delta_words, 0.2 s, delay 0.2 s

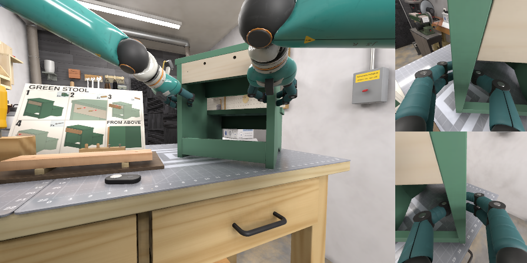R 195 -64 428, 44 34 83, 89 0 -46, 12, tips 0 -17 145, 12 13 147, -12 13 146. L -43 -66 570, 44 36 82, 88 1 -48, 12, tips 0 16 143, 12 -13 145, -12 -13 146. Base. Head 18 3. Camera 1074, 0 5 100, 100 0 0

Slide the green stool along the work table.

R left 64 up 1 near 5 cw 9 close 12t500535480i500471483m500475487 L left 6 down 2 away 61 cw 10 tipright 1 close 12t500469483i500526487m500528486 B500500500 E500500
